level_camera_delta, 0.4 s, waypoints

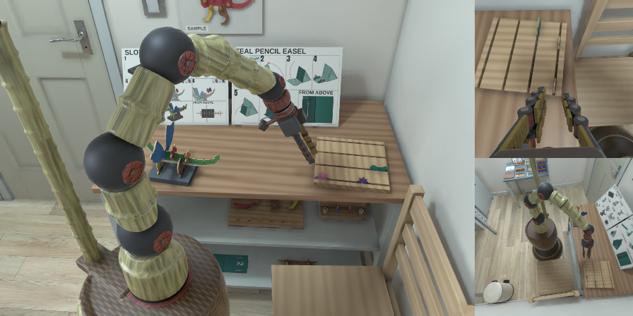R 197 830 981, 46 89 -3, -5 -1 -100, 28. Base. Camera 1691, -2 65 76, 100 4 0

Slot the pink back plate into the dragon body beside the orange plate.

R541523497500515496500 B500500500
